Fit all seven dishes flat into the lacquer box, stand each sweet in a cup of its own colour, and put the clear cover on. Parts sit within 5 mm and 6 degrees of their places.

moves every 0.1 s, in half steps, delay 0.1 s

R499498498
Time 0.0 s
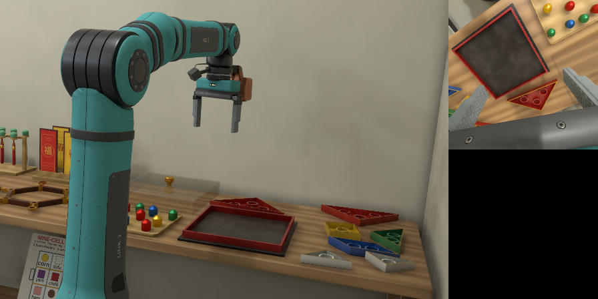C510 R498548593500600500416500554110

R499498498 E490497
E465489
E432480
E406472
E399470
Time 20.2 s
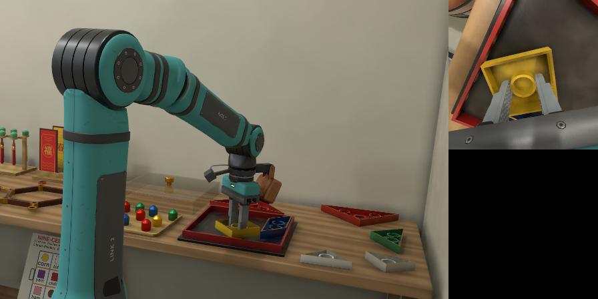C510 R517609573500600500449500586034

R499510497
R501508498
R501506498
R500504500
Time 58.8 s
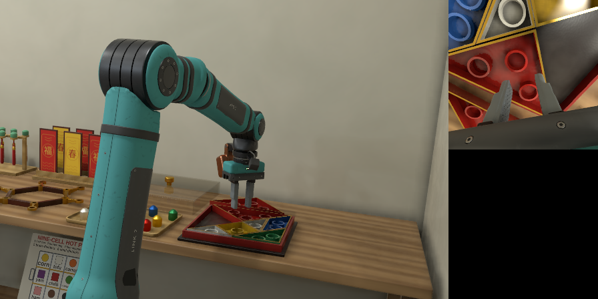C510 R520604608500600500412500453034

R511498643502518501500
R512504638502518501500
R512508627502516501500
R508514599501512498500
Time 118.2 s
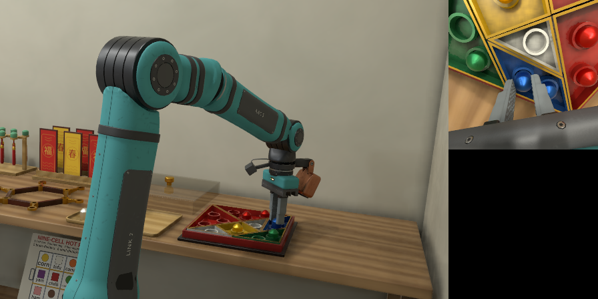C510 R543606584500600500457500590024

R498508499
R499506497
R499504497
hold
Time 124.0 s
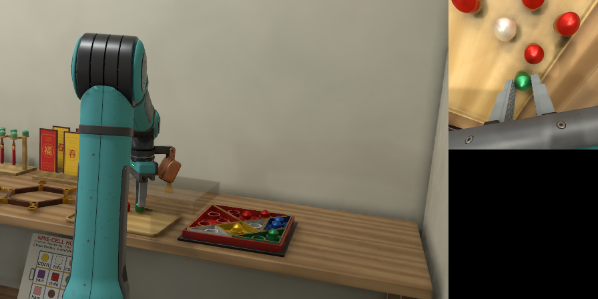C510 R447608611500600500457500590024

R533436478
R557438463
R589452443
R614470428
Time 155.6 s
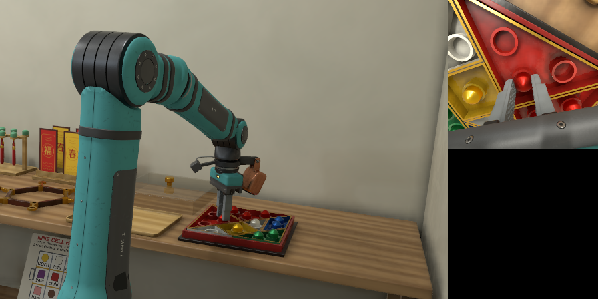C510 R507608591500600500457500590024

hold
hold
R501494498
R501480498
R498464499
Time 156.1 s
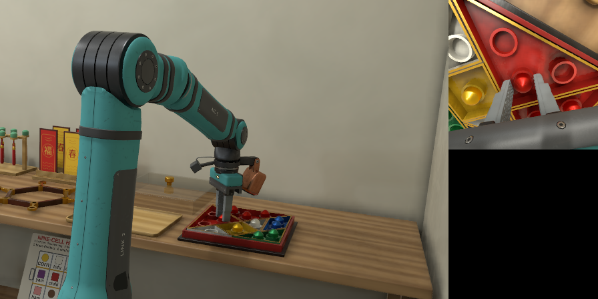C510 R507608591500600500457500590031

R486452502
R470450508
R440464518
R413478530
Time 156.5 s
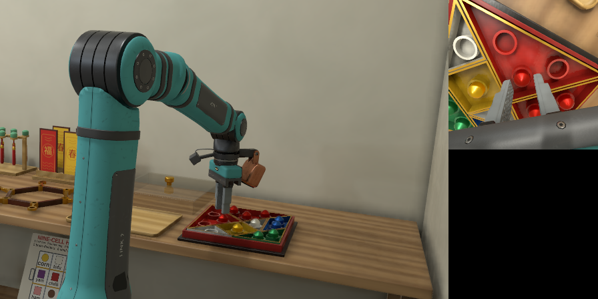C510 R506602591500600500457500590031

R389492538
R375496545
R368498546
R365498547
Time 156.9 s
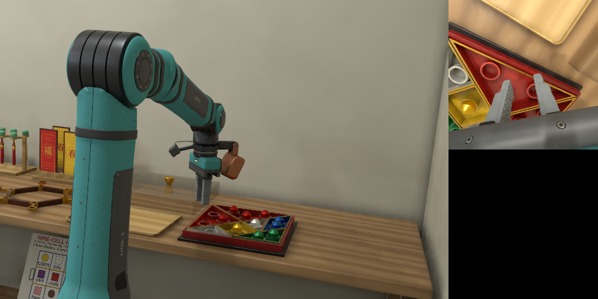C510 R490599597500600500457500590031

R363500546
R365502547
R365506547
R365510547
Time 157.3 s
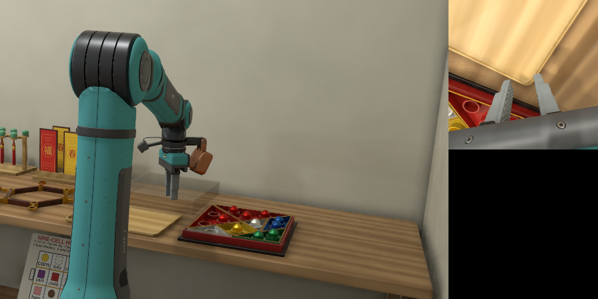C510 R467600605501600500457500590031

R365514547
R365514547
R370514545
R381514541
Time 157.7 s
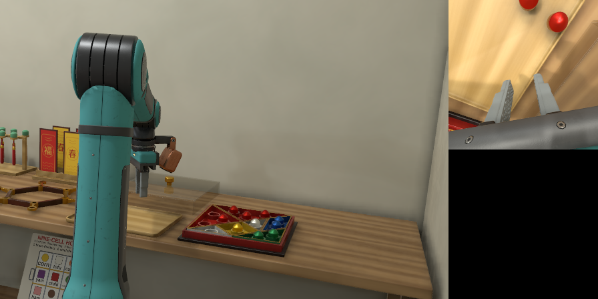C510 R445602613501600500457500590031

R408510531
R437508521
R466502511
hold
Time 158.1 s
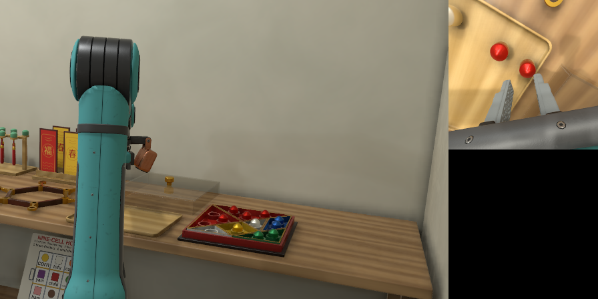C510 R428604619501600500457500590031

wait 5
R502496496
hold
hold
R501502498
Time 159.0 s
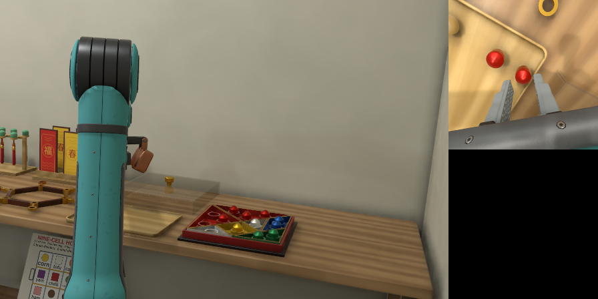C510 R426604620500600500457500590031

R501508498
R501518498
R501524498
R501522498
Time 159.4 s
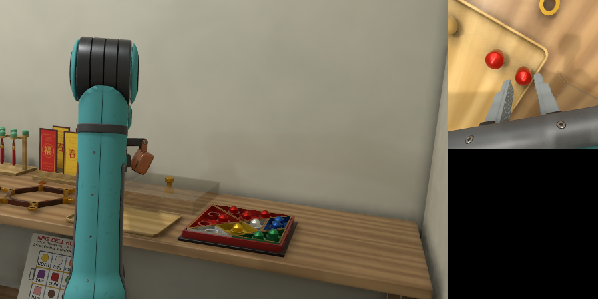C510 R426606620500600500457500590031

R501516498500500500497
hold
R502502496500500500497
hold
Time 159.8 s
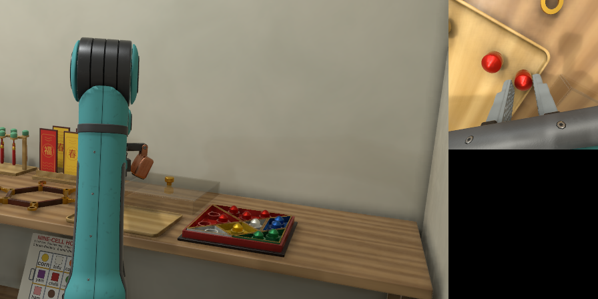C510 R426609620500600500457500590025

R501498498500500500497
hold
R501496498
R501482498
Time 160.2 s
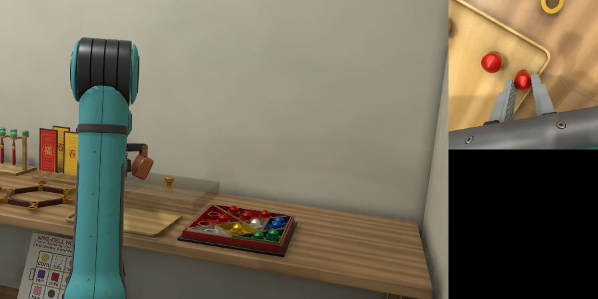C510 R426610620500600500457500590024

R502464496
R514446493
R533438491
R569452484
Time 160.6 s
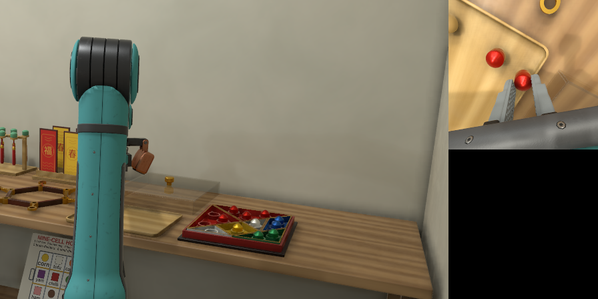C510 R427604620500600500457500590024

R602472477
R629490470
R647496466
R654498465
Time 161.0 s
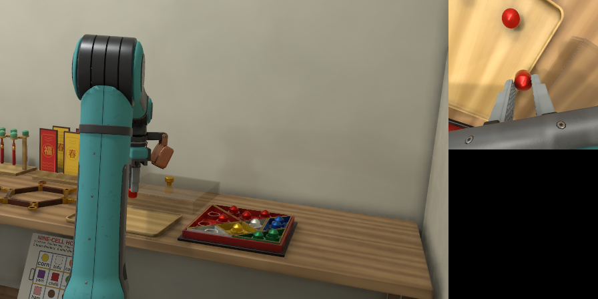C510 R444600616500600500457500590024

R658498464
R657498464
R658496464
R656498465
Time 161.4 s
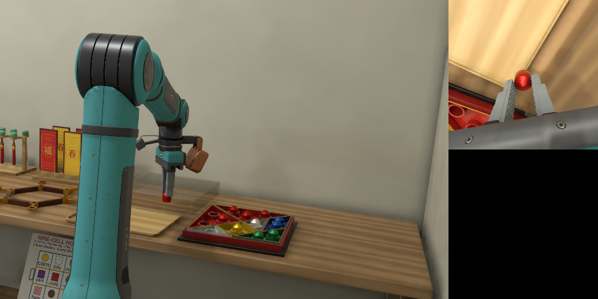C510 R470600611499600500457500590024

R653498466
R634506468
R612512473
R575518482
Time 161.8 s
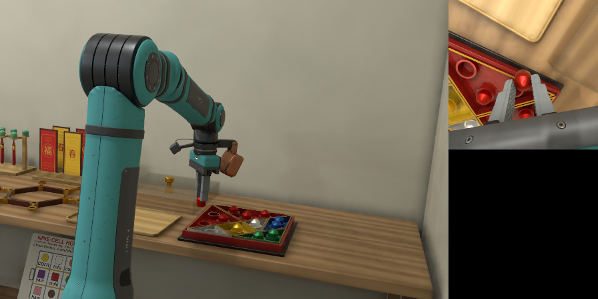C510 R494600606499600500457500590024

R542518491
R517514497
R504506497
hold
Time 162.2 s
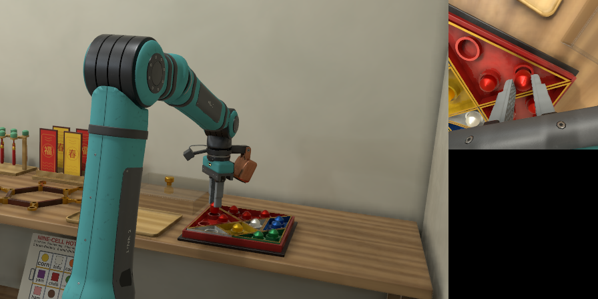C510 R501603604500600500457500590024

hold
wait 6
R498500499
R498502499
R498506499
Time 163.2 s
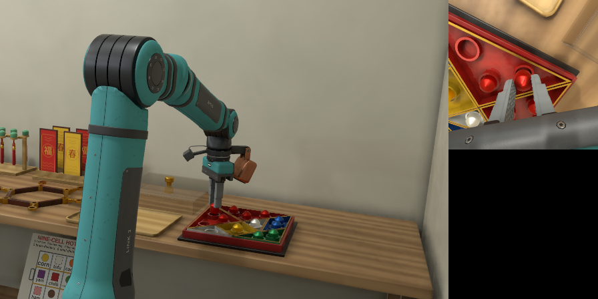C510 R501603604500600500457500590024

R501508498
R501510498
R501510498
R500510500
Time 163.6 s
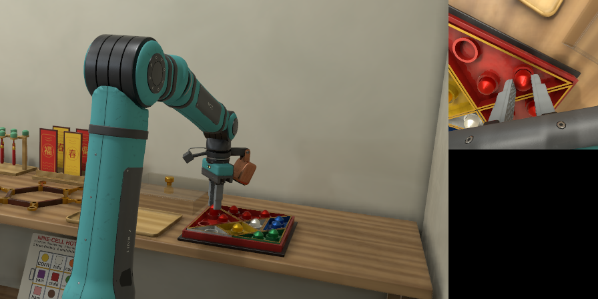C510 R501605604500600500457500590024

R498510499
R499508497
R499506497
hold
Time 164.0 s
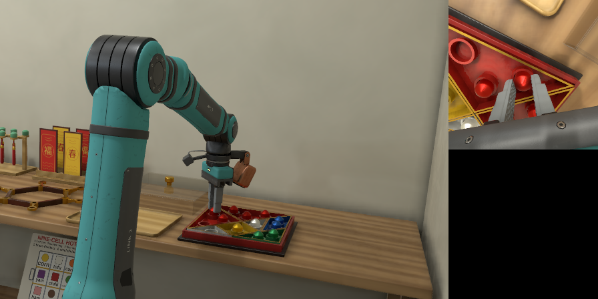C510 R501607604500600500457500590024

R501502498
hold
hold
R501500498500500500507
hold
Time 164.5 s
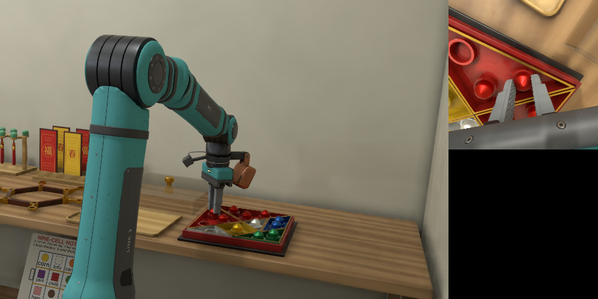C510 R501608604500600500457500590024

hold
hold
R499488497
R499472497
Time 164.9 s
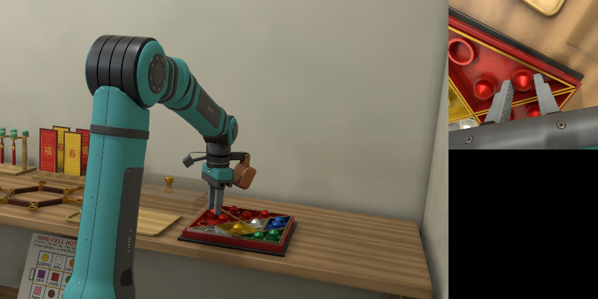C510 R501608604500600500457500590031

R492458498
R479448499
R451456501
R417472503
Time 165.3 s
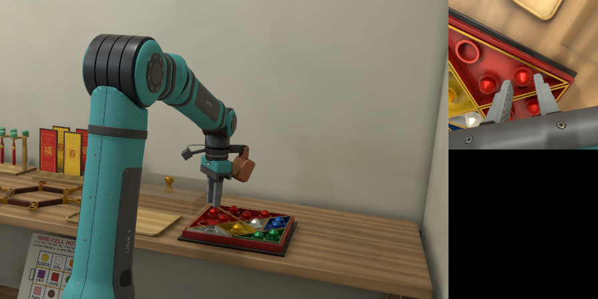C510 R499602604500600500457500590031

R386488503
R363496504
R352498505
R349500506
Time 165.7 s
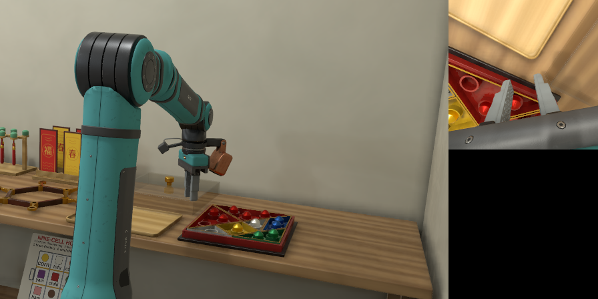C510 R481600605500600500457500590031

R346504507
R346508507
R346512507
R347514505
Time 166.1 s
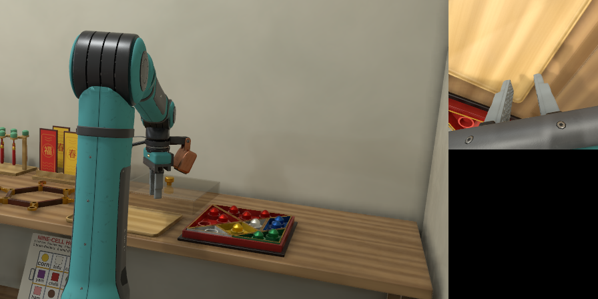C510 R456600606501600500457501590031

R350514504
R359514504
R378512504
R410510504
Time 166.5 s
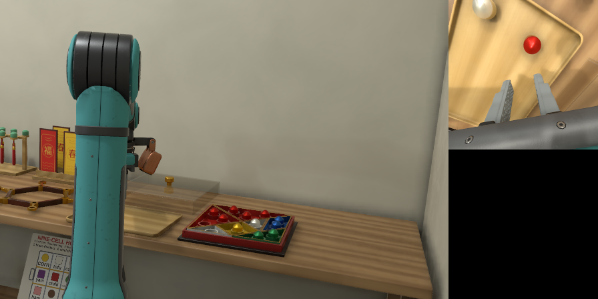C510 R431603608501600500457501590031

R445504500
R474502499
R492498498
hold
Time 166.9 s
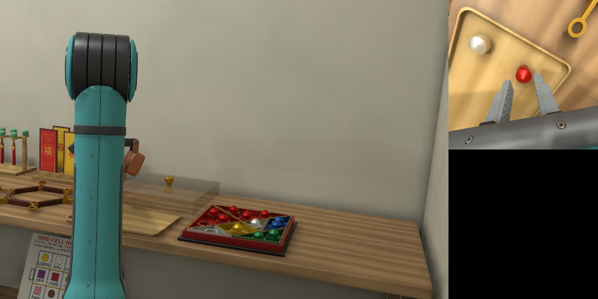C510 R422604608500600500457500590031

hold
R499502497
R499508497
R499518497
R501524498
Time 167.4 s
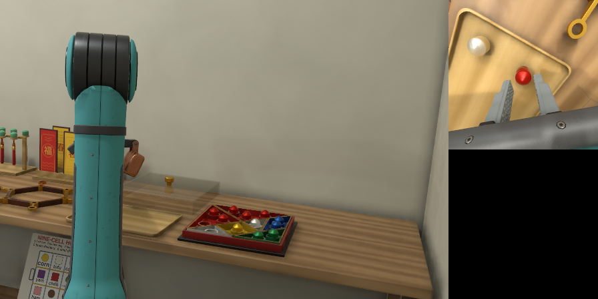C510 R421605608500600500457500590031

R501522498
R501516498
R501508498
hold
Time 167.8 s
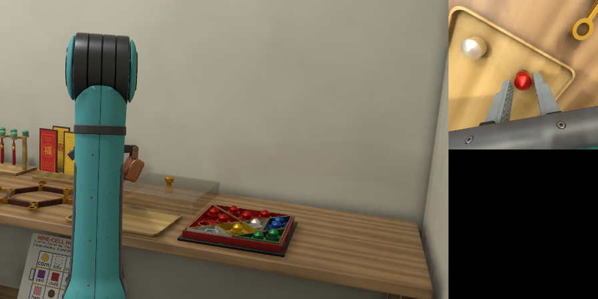C510 R421609608500600500457500590031

hold
R501496498502500501497
R499496497502500501496
hold
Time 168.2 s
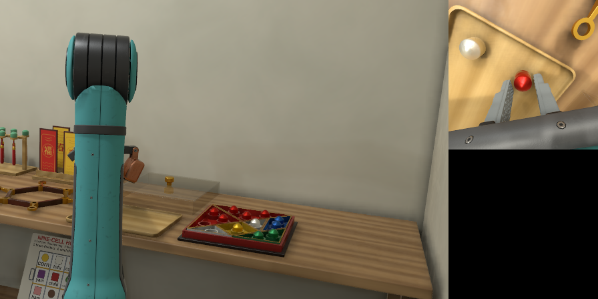C510 R422610608500600500457500590027

R499498497500500500497
R501498498
R501498498500500500497
hold
hold
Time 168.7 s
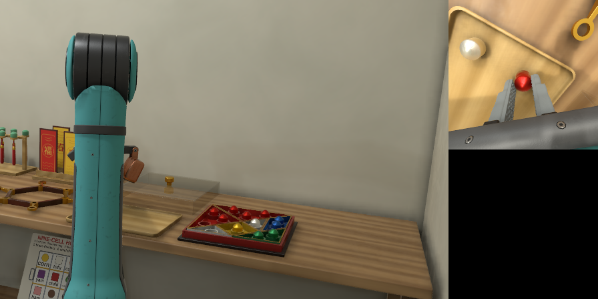C510 R421610608500600500457500590024

R501496498
R501490498
R502478496
R504462495
R510448494
R530450488
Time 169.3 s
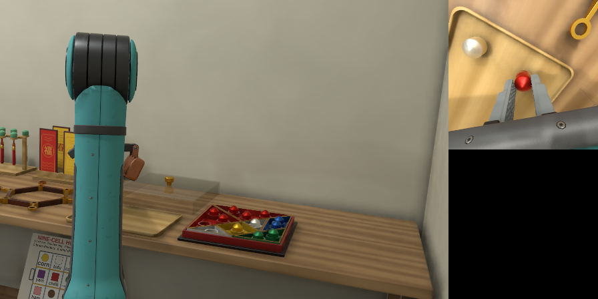C510 R422607608500600500457500590024

R554460479
R586476468
R610486459
R624494453
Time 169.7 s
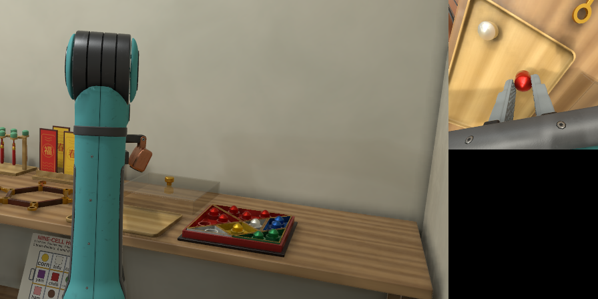C510 R427601606500600500457500590024

R630498451
R632498450
R634498451
R634498451
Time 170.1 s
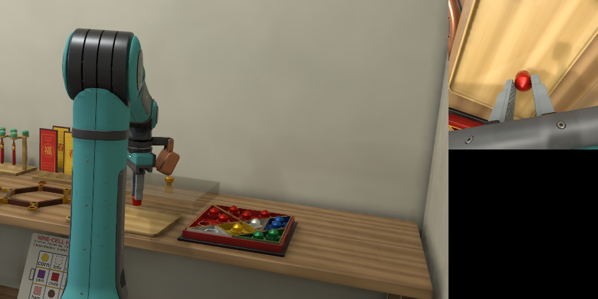C510 R447600599499600500457499590024

R632498450
R632498450
R632498450
R626500453
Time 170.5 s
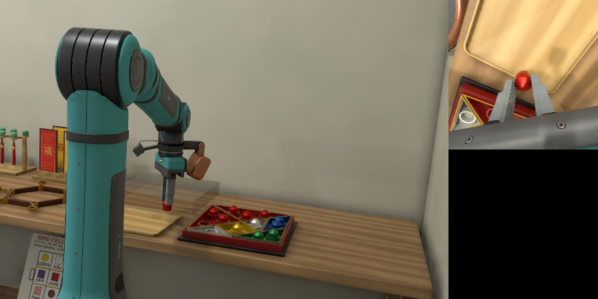C510 R471600590499600500457499590024

R617502458
R591512466
R565522475
R534520485
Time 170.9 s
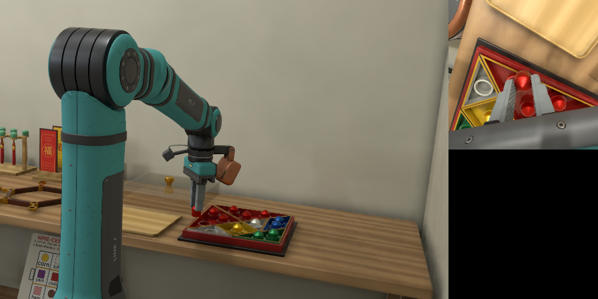C510 R491601583499600500457499590024

hold
hold
hold
R500498500
